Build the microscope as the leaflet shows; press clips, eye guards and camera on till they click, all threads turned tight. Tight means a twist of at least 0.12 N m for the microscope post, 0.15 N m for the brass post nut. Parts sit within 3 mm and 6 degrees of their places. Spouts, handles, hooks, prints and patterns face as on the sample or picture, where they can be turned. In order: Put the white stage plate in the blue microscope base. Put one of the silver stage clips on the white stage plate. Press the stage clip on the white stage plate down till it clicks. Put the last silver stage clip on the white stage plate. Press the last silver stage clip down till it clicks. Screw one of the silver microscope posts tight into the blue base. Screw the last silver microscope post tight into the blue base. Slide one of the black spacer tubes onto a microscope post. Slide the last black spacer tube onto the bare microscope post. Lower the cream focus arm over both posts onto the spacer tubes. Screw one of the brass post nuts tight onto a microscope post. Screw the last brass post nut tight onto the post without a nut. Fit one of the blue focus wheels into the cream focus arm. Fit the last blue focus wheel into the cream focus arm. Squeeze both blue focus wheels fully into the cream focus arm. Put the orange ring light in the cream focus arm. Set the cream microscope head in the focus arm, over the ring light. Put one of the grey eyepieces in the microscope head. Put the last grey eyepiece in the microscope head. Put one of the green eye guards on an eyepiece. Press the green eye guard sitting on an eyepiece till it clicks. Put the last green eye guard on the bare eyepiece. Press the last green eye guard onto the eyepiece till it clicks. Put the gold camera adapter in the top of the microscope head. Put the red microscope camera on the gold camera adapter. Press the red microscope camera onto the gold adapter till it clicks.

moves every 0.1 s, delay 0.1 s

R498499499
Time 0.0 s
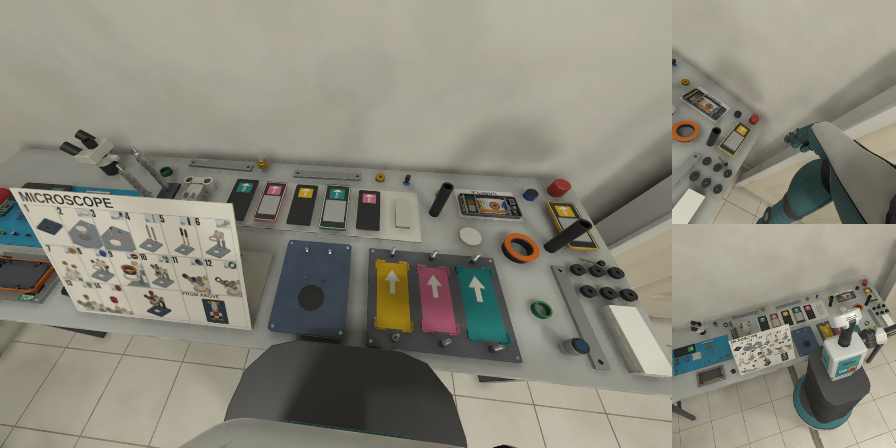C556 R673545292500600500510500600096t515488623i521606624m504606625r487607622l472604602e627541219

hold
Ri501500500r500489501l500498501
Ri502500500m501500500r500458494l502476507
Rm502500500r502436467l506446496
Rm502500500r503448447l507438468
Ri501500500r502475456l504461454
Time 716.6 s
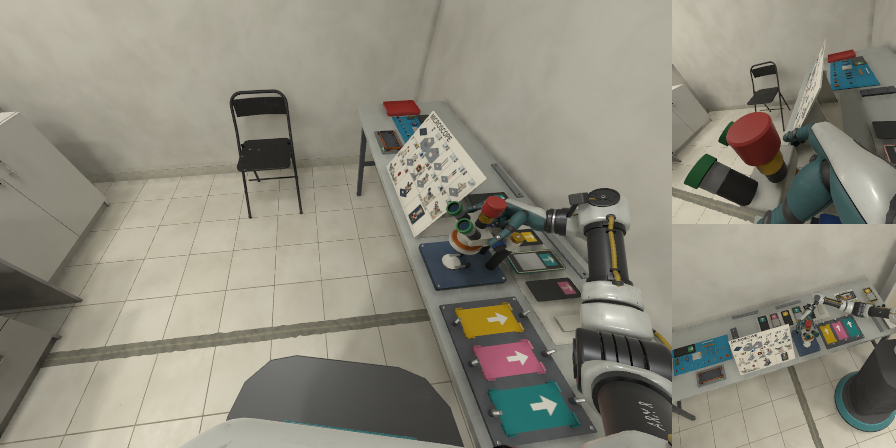C550 R601627356421561492491502600096t514488623i524606624m506607626r490540566l478539560e602598266

R524474502
R523472501
R522469501
R519467501
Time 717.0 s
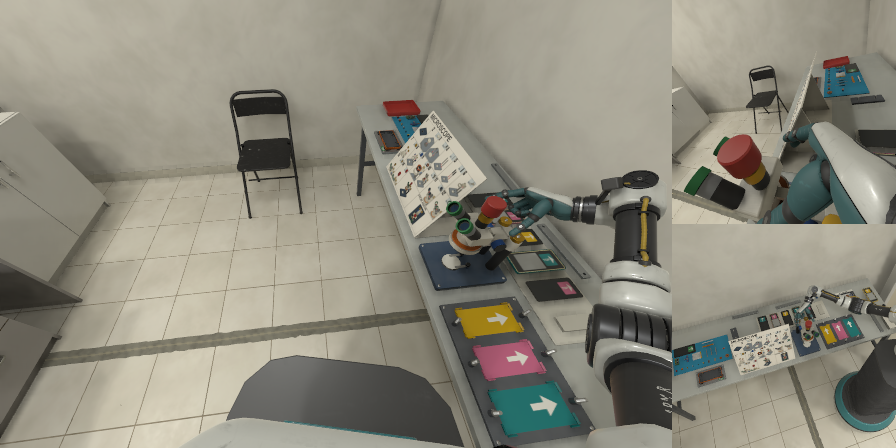C550 R611617357421561492491502600096t514488623i524606624m506607626r490540566l478539560e604589272

R516467500500499500500
R513471500
R510476499
R504485499
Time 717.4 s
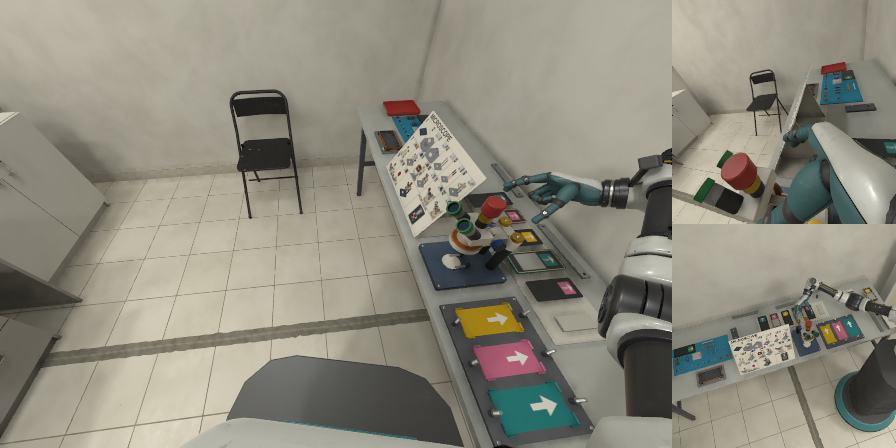C550 R617607358421561491490502599096t514488623i524606624m506607626r490540566l478539560e605580278

hold
R498497498
R498498498
hold
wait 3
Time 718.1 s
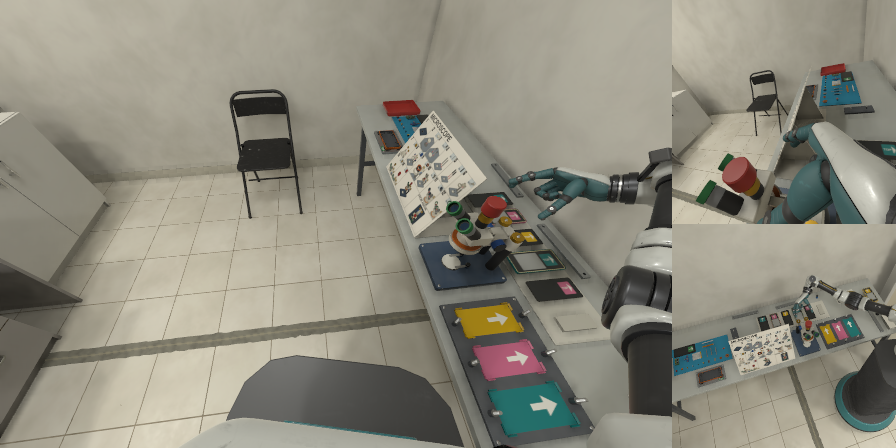C550 R618605358421561491490502599096t514488623i524606624m506607626r490540566l478539560e605579279

R497498498
hold
R497498497
hold
hold
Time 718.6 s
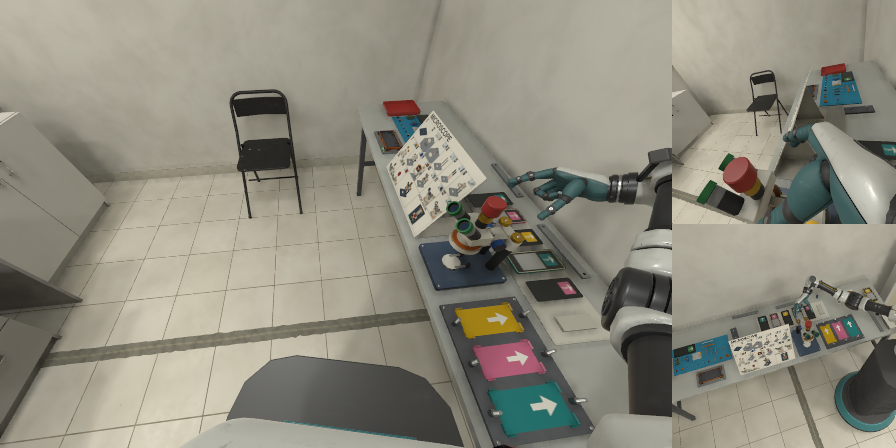C550 R617605358421561491490502599096t514488623i524606624m506607626r490540566l478539560e605580278

hold
hold
hold
hold
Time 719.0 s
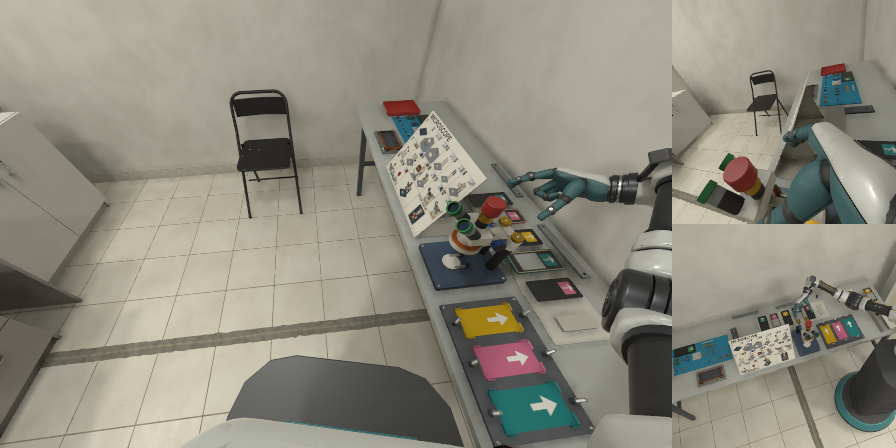C550 R617605358421561491490502599096t514488623i524606624m506607626r490540566l478539560e605580278

hold
hold
hold
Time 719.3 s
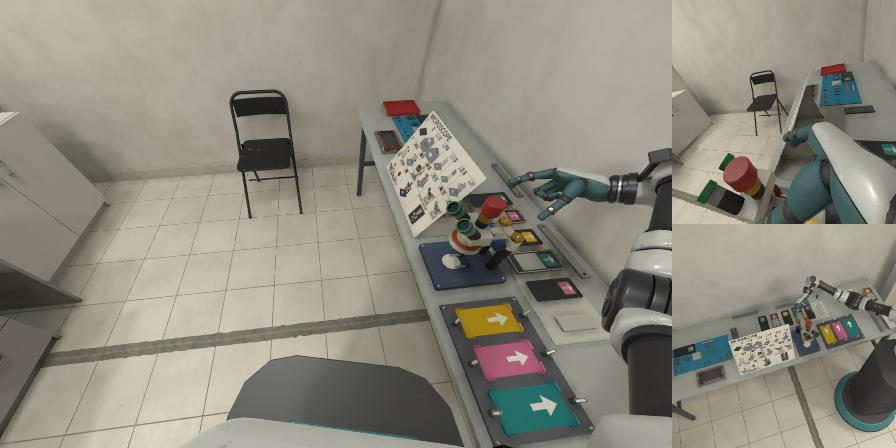C550 R617605358421561491490502599096t514488623i524606624m506607626r490540566l478539560e605579278

hold
hold
hold
hold
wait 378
done
